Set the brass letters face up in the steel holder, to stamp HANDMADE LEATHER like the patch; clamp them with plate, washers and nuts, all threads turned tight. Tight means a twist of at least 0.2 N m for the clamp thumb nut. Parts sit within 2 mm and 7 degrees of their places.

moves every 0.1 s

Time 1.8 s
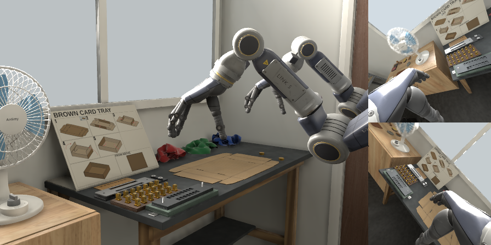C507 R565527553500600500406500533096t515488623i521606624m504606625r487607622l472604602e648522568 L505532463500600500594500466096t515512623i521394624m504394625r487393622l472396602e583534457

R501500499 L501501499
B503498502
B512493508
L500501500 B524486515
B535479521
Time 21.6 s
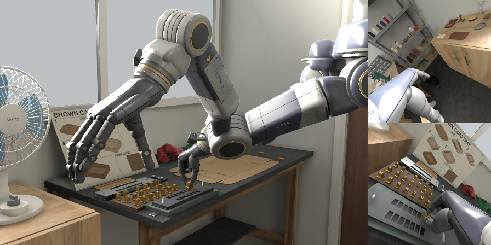C507 R501585536500600502427498568000t515535624i517556625m507545562r490543556l478542551e569549577 L470532383500600500585500552096t515512623i521394624m504394625r487393622l472396602e521530446

R500503500500502498500
R501503500
R501503500
R501504501
Rt502511497
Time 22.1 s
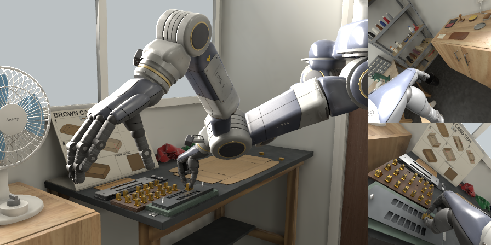C507 R500586536501600502428500569000t515535624i517557625m507545562r490543556l478542551e568549577 L470532383500600500585500552096t515512623i521394624m504394625r487393622l472396602e521530446

hold
hold
R501501500t501505498i501495498
R501502500t499500500i500499500
R500502500t500498500i500501500
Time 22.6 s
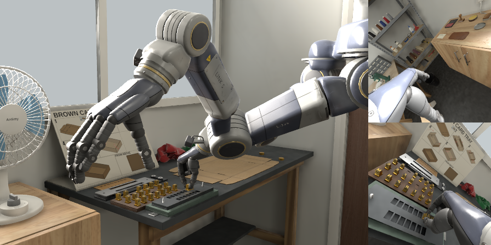C507 R500587536501600502428500569001t516535624i517557625m507545562r490543556l478542551e568549577 L470532383500600500585500552096t515512623i521394624m504394625r487393622l472396602e521530446

R500502500t500497500i500502500
R501501499i500502500
R501499499
R501497500i499503500m500499504r500498504l501498502e497495502
R501494500l501497503
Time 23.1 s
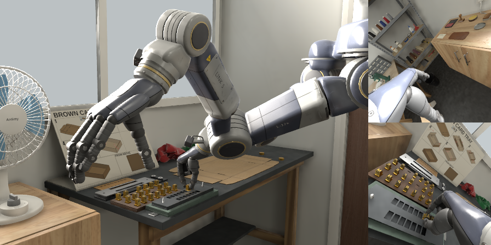C507 R500586536501600502428500569005t515532624i516560625m507544563r490542557l478541552e568549577 L470532383500600500585500552096t515512623i521394624m504394625r487393622l472396602e521530446

R501491500t500499500i499502500m500499507r500498507l500498505
R499490499t499498500i499502500
R491493494t500498500r500500504l501499503
R481498488m500500502r500500502l501500502
R471501482500499501500m500500502r500500502
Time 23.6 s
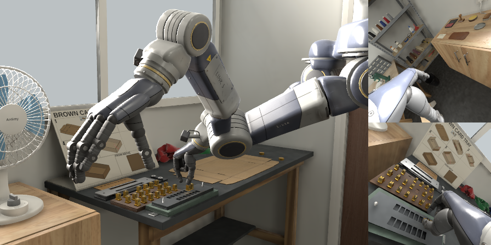C507 R496583533502600502428500569008t515530624i515564625m507543570r490541564l479538557e563546574 L470532383500600500585500552096t515512623i521394624m504394625r487393622l472396602e521530446

R464501478m500500502r500500502l500500501
R461500475500499501500m499500502l500500501e467486476
R460500474499499501500m499500502l500500501e468484474
R463502477499499501500e474486474
R468504480499498501500m500501501
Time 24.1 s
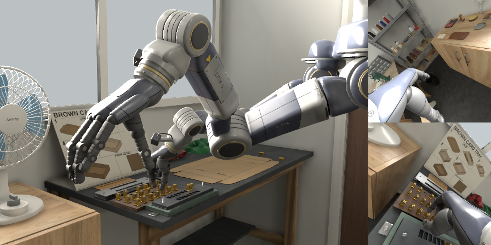C507 R475583520501600501427500568008t515530624i515564625m506543573r490541566l479539559e546539560 L470532383500600500585500552096t515512623i521394624m504394625r487393622l472396602e521530446

R475505485m500501501
R483505490500499502500
R492504495
hold
hold
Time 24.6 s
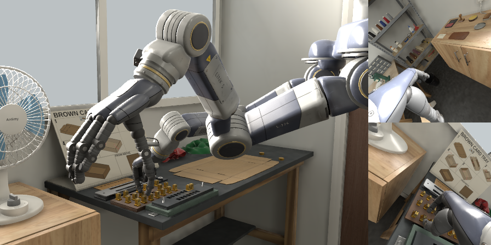C507 R466585515499600501425499567009t515530624i515564625m506544574r490541566l479539559e542537553 L470532383500600500585500552096t515512623i521394624m504394625r487393622l472396602e521530446

hold
R501500500
hold
R501504500
R500510501
R500512501t500504500i501495500
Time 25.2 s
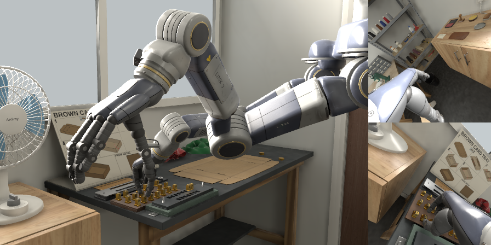C507 R466587515499600501425499567009t515530624i515564625m506544574r490541566l479539559e542538553 L470532383500600500585500552096t515512623i521394624m504394625r487393622l472396602e521530446

R501510500
R501507500i501495500
Rt499503500i500495500
R501501500i500495500
Rt500499500i500499499
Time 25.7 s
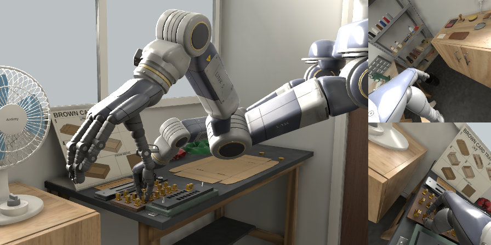C507 R466590515499600501425499567002t515534624i516557626m506544574r490541566l479539559e543539552 L470532383500600500585500552096t515512623i521394624m504394625r487393622l472396602e521530446

R501497500t501504499i501495498m500500499r500500499
R501492500t501509497i501492497m500500497r500500497l500501498
R503485502t501512496i501490496l501500497
R507479504m500500497r500500497l501501497e499492509
R516480508500501500500t501510497i502490497m500500497r500500497l501501498e503495515
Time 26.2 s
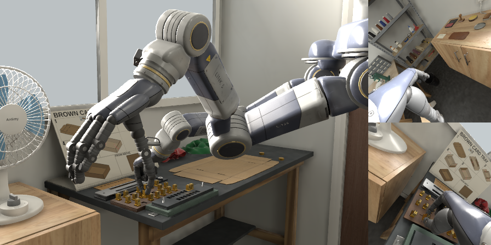C507 R468583516499600501425498567000t515535624i516556625m506544571r490541563l479539556e542537555 L470532383500600500585500552096t515512623i521394624m504394625r487393622l472396602e521529446

R527486514m500500497r500500497l500501498
R536493519m500500497r500500497l500500498
R542497522500501500500
R543500522m500500497r500501497l500501498e528512527
R540501520500501499500
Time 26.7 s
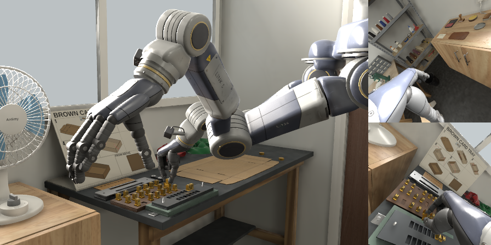C507 R487579526498600501427498568000t515535624i517556626m506544567r490541559l479540553e554543569 L470532383500600500585500552096t515512623i521394624m504394625r487393622l472396602e521530446

R533502517m500500497l500501498
R524503513m500500497r499501498
R515505508
R507509504
R503511502
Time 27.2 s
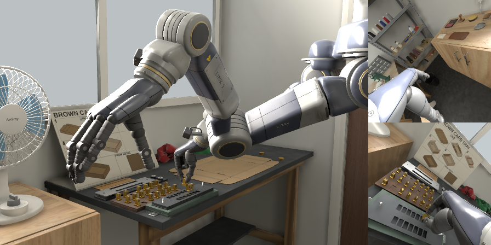C507 R498581532499600501427499568000t515535624i517556626m506544563r490542556l478541551e564547575 L470532383500600500585500552096t515512623i521394624m504394625r487393622l472396602e521530446

R502512501
R501509500
R501504500
hold
hold
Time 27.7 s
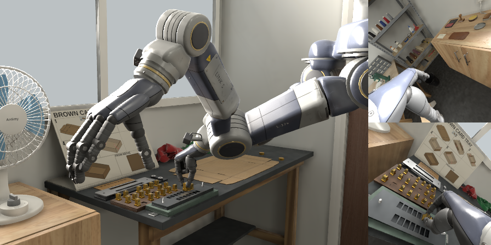C507 R498584533500600501427499568000t515535624i517556626m506544563r490542556l478541551e565548575 L470532383500600500585500552096t515512623i521394624m504394625r487393622l472396602e521530446

R500502500502503501500
R500503500504504502500e493497496
R501503500503503501500
R501503501t502510497i501490496m500501500r500501500l500501500
R501504500
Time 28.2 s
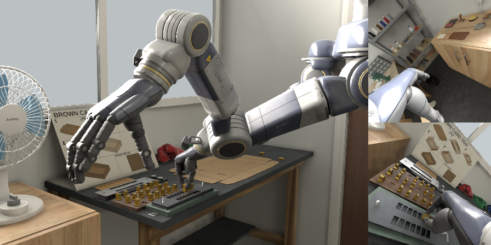C507 R498586533498600505430495571001t515535624i516556625m506545563r490542556l478542551e564548574 L470532383500600500585500552096t515512623i521394624m504394625r487393622l472396602e521530446

R501504500
hold
hold
R501501500
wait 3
R501502500t501505499i501495499
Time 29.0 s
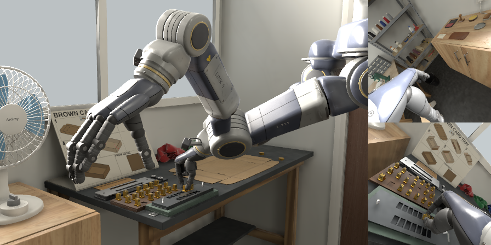C507 R498587533498600505430495571001t515535624i516556625m506545563r490543556l478542551e564548574 L470532383500600500585500552096t515512623i521394624m504394625r487393622l472396602e521529446

Rt500499500i500499500
R500502500t500499500i500501500
Rt500497500i499502500
R501501500i499503500
R501500500
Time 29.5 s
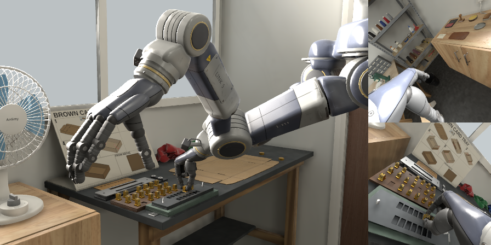C507 R498587533498600505430495571006t515531624i516559626m506545563r490543556l478542551e564549574 L470532383500600500585500552096t515512623i521394624m504394625r487393622l472396602e521529446

R501497500i500504500m500500502r500498502l500499501
R501494500m500498506r500499504l501498505
R501491500m500499504r500497505l500499503
R500490500t500499501i499502500m500499506r500499506l501499505
R493493505m500500505
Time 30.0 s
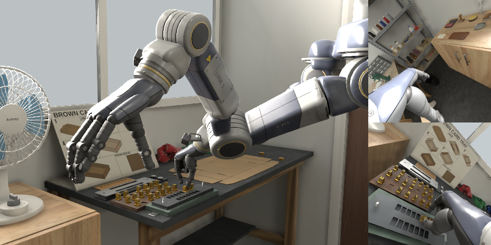C507 R497583533498600505430495571008t515530625i515563626m506543570r490540563l478540557e563548574 L470532383500600500585500552096t515512623i521394624m504394625r487393622l472396602e521529446

R484498511500499500500t500499500m500500505r500501503l501499503
R476500516r500500502l500500502e494490505
R470500520499499501500m500500502l500500501e492488505
R466500522499498501500r500500501l500499501e492489504
R466501522e491489502
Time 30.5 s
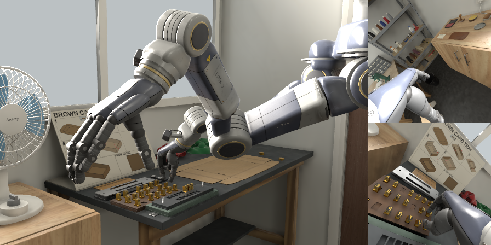C507 R481583543498600504428496570008t515530624i515563626m506543574r490540566l479539559e560543576 L470532383500600500585500552096t515512623i521394624m504394625r487393622l472396602e521530446

R470503520499499501500
R474505518499499501500
R480505514499498500500
R486503510
R493502505
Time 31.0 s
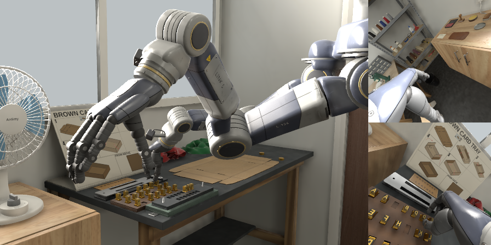C507 R469585551499600502427497568008t515530624i515563626m506543574r490540566l478539560e556539575 L470532383500600500585500552096t515512623i521394624m504394625r487393622l472396602e521530446

R499501501500500501500
hold
hold
R500507499
R500513498t500504500i501495500
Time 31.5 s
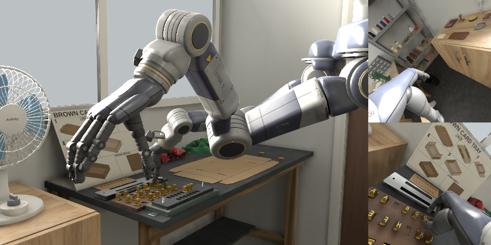C507 R468587551498600502427497568008t515530624i515563626m506543574r490540566l478539560e556540574 L470532383500600500585500552096t515512623i521394624m504394625r487393622l472396602e521530446

R501512499i501494500
R501508500t500504500i501494500
R501505500t500504500i501494500
Rt500499500i501494500
Rt500503499i500495498
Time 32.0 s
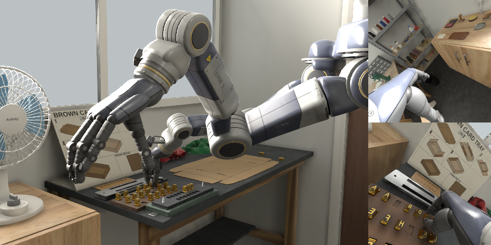C507 R469590550498600502427497568002t515533625i516556627m506544574r490540566l478539560e557541573 L470532383500600500585500552096t515512623i521394624m504394625r487393622l472396602e521530446

R501500500t501508497i501492496m500500497r500500498l501501498
R501495500t502513496i502490495r500500497e498494503
R501488499t501512496i502490496m500500497r500500497l501500497
R504482497t501511497m500500497r500500497l501500497
R509480493i501489496m500500497r500500497
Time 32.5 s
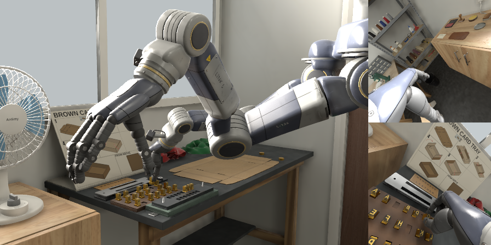C507 R470584549498600502427497568000t515535624i517556625m506544570r490540562l479539556e556539575 L470532383500600500585500552096t515512623i521394624m504394625r487393622l472396602e521530446

R518482486500501500500m500500497r500500497l500500498
R526487479m500500497r500500497l500500498
R532494474e505506500
R535499471500501500500m500500497r500501497l500501498e505508498
R534501472e504509495
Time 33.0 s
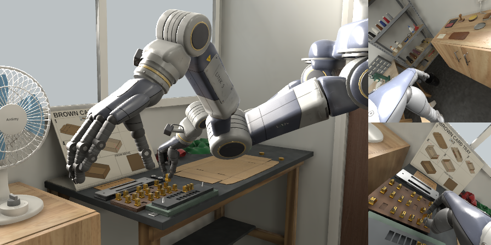C507 R485579537497600502428496569000t515535624i516556625m507544565r490541558l479540553e558542575 L470532383500600500585500552096t515512623i521394624m504394625r487393622l472396602e521530446

R531502475m500500497e502508494
R524502481500501499500m500501498r499501499l500501499
R517504486
R509507493
R504510499r500502499l500501499
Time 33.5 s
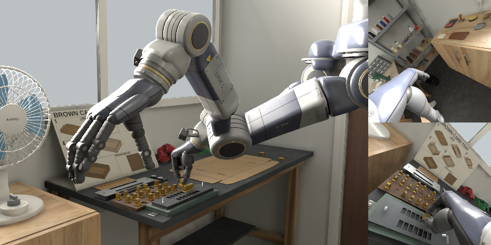C507 R495581529498600502429497570001t515535624i516556625m507545563r490542556l478541551e560546572 L470532383500600500585500552096t515512623i521394624m504394625r487393622l472396602e521530446

R502512501
R502511501
R501507501
hold
hold
hold
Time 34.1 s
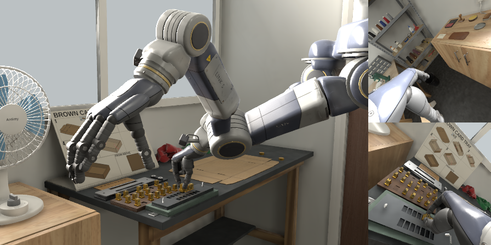C507 R495585530498600502429497570001t515535624i516556625m507545563r490543556l478542551e562548572 L470532383500600500585500552096t515512623i521394624m504394625r487393622l472396602e521530446

R500501500499499499500
R500502501498498497500
R500502501
R500503500
R501504499500499500500
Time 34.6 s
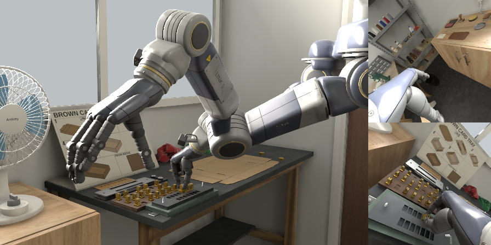C507 R495585530501600500427500569001t515535624i516556625m507545563r490543556l478542551e562548573 L470532383500600500585500552096t515512623i521394624m504394625r487393622l472396602e521530446

R501504500
hold
R501501500
R501501500
hold
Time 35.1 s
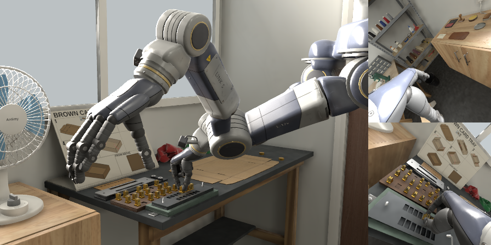C507 R495586530501600500427500568001t515535624i516556625m507545563r490543556l478542551e562548573 L470532383500600500585500552096t515512623i521394624m504394625r487393622l472396602e521530446

Rt501508498i501492498
R501501500t500503499i500497499
R501502500t500499500i500501500
R501502500t500498500i500502500
R501502500t500497500i500503500
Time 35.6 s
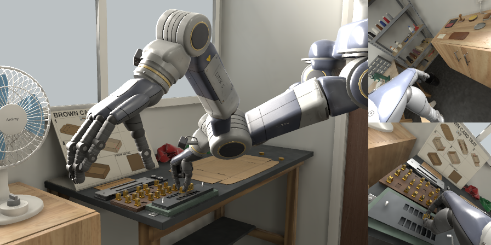C507 R495587530501600500427500568003t515533624i516558626m507545563r490543556l478542551e563548573 L470532383500600500585500552096t515512623i521394624m504394625r487393622l472396602e521530446

R501501500t500497500
R501499500t500498500i499504500m500500502r500499501l500499501
R501497500t501500500m500501504r500499502l501497503
R501494500t500501500m500498507r500498506l500499504e496495502
R501491500m500499504r500499504l501498504e495493502
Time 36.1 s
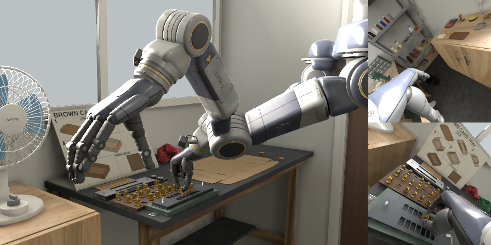C507 R495586530501600500427500568007t515531624i515562626m507545568r490542559l478540553e562547573 L470532383500600500585500552096t515512623i521394624m504394625r487393622l472396602e521530446

R499490499t500499500i500501499r500499507l501499505
R491494494m500500502
R482498488i500501500r500499503l500500503
R472500482m499500502r500500501
R464501478m499500502r500500501
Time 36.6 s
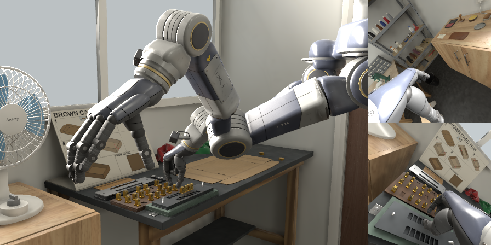C507 R487583525501600500427501568008t515530624i515564625m507544571r490540565l478539559e554544568 L470532383500600500585500552096t515512623i521394624m504394625r487393622l472396602e521530446

R460501475500499501500m500500502e470484473
R461501475m500500502
R464502477m500500502
R468504480
R475505485500499502500
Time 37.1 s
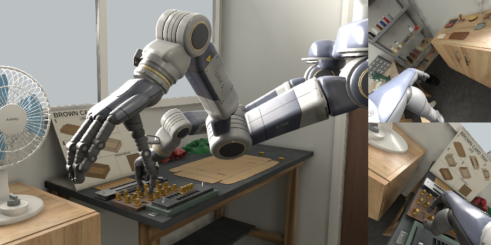C507 R467584512501600501426500568008t515530624i515564625m506543574r490540566l478539559e540536551 L470532383500600500585500552096t515512623i521394624m504394625r487393622l472396602e521530446

R483504490
R492503495
hold
hold
hold
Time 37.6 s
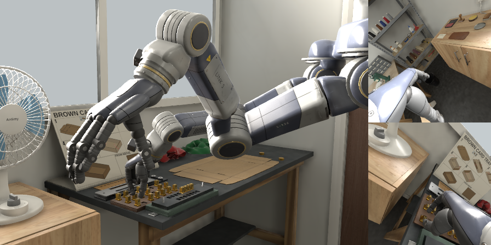C507 R462585509500600501426499567008t515530624i515564625m506543574r490540566l478539559e539535546 L470532383500600500585500552096t515512623i521394624m504394625r487393622l472396602e521530446

hold
hold
R501507501
R501512501t500503500i500496500
R501512500t500504500i500495500
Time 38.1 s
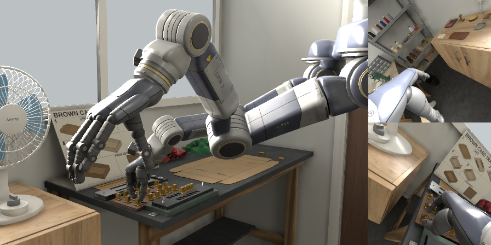C507 R462588509500600501426499567006t515532624i515562626m506543574r490540566l478539559e539536546 L470532383500600500585500552096t515512623i521394624m504394625r487393622l472396602e521529446

R501509500t500504500i501495500
R501505500t500504500i501494500
R501502500t500504500i501495500
Rt500501500i500498499
R501499500t501505498i501494497m500500499r500500499
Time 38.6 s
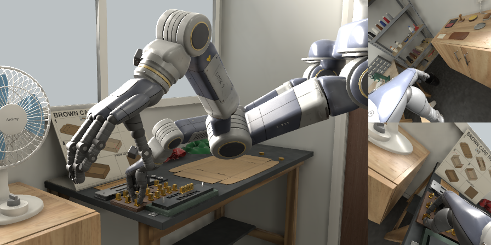C507 R462590509499600501426499567001t515534625i516558626m506543574r490540566l478539559e539537545 L470532383500600500585500552096t515512623i521394624m504394625r487393622l472396602e521529446

R501494500t501509497i501490496m500500497r500500497l501500497
R502488501t501511496i502489496e497493504
R505483503m500500497r500500497e498492509
R510480505500501500500m500500497r500500497l501501497
R521482511m500500497
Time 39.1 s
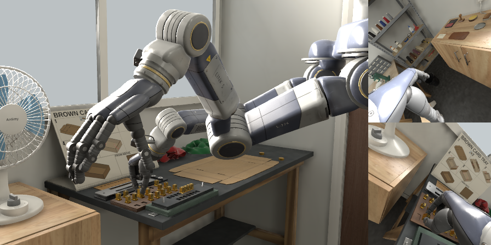C507 R465581511499600501426499568000t515535624i517557625m506544570r490540561l479540555e539534549 L470532383500600500585500552096t515512623i521394624m504394625r487393622l472396602e521530446

R531488517m500500497r500500497l500501498
R539495521m500500497r500500497l500500498
R542499523500501500500e524514531
R540501521m500500497r500501498l500501498e524512528
R536501519e523511522
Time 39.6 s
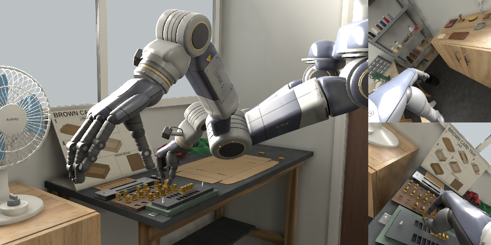C507 R485579522499600500427499568000t515535624i517557625m506544565r490541558l479541552e550541565 L470532383500600500585500552096t515512623i521394624m504394625r487393622l472396602e521530446

R528502515500501499500m500500497r500501498e519509516
R520504510e514506510
R511507505
R505511502m500501499r499502499l500501499
R502512502
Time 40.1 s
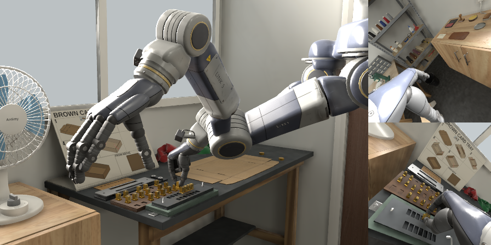C507 R493582527500600500428500569000t515535624i517557625m506545563r490542556l478542551e558545570 L470532383500600500585500552096t515512623i521394624m504394625r487393622l472396602e521529446

R501511501
R501507500
hold
hold
hold
R501501500502500500500
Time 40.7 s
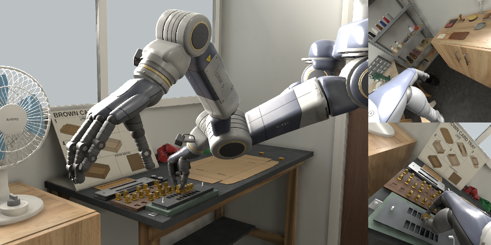C507 R493585527500600500428500569000t515535624i517557625m506545563r490543556l478542550e559546570 L470532383500600500585500552096t515512623i521394624m504394625r487393622l472396602e521530446

R501502500503501500500
R501502499
R501503499501500500500
R501504500
R501504500t502510497
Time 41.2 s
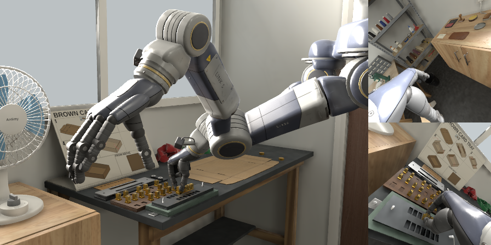C507 R493586527500600504428497569000t515535624i517557625m506545563r490543556l478542550e558547569 L470532383500600500585500552096t515512623i521394624m504394625r487393622l472396602e521530446

hold
hold
hold
R501502500t501505499i500495499
Rt499500500i500499500
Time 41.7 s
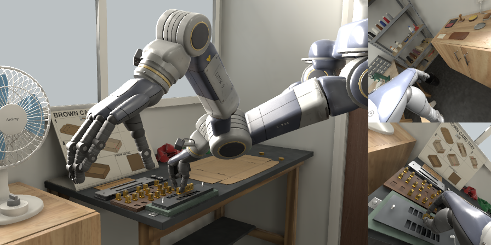C507 R493587527500600504428497569001t516535624i516557626m506545563r490543556l478542550e558547569 L470532383500600500585500552096t515512623i521394624m504394625r487393622l472396602e521530446

R501502500t500499500i500501500
R501502500t500497500i500502500
R501501500i500503500
R501499500
R501497500i499503500m500500502r500499502l500499501
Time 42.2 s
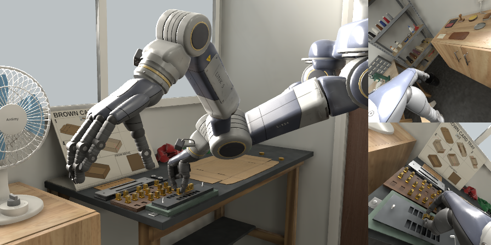C507 R493587527500600503428497569006t515532624i516560626m506545563r490543556l478542551e558547569 L470532383500600500585500552096t515512623i521394624m504394625r487393622l472396602e521530446

R501494500m500499507r500498506l501498505
R501491500t500499500m500499505r500499504l500498504
R499490500t500498500i500502500m500498505l501499505
R488494500i500501500m500498504r500498504l501499504e490491499
R476498501499500500500l501499504e486489496
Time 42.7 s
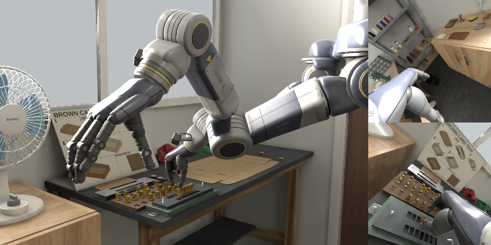C507 R489583527500600503428498569007t515530624i516563626m507542571r490540563l479539558e556545569 L470532383500600500585500552096t515512623i521394624m504394625r487393622l472396602e521530446

R464500501499499500500m500500502l500500502e483488491
R456501501m500501502r500500502l500500501e479485487
R451501501499499501500e476483483
R449500501r500501501e477483479
R453501501m500501501r500501501e479484477
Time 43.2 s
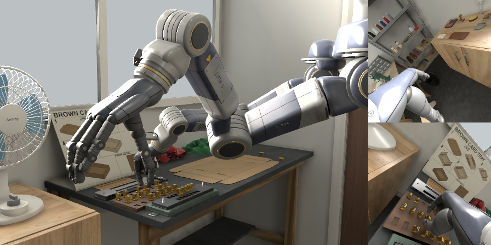C507 R463583527500600502427499568008t515530624i516563626m507543573r490540565l479539559e544536560 L470532383500600500585500552096t515512623i521394624m504394625r487393622l472396602e521530446

R459503501499499501500e482485477
R469505501e487489481
R479505501500499502500
R489503501
hold
